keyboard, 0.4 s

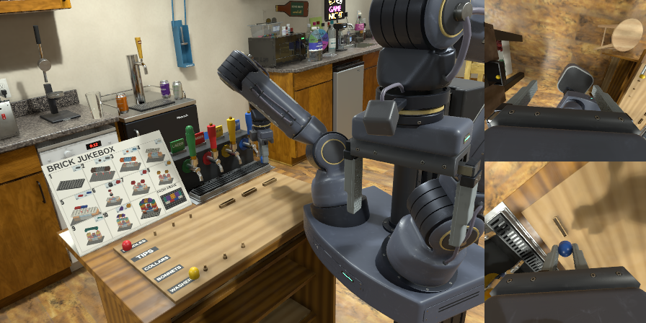R 36 546 1356, 0 100 0, 28 0 -96, 27. L 167 246 396, 0 100 0, -73 0 69, 110. Base. Camera 674, -3 38 93, 100 8 0

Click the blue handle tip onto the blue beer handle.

R> d9 r86 w71 q4 x16
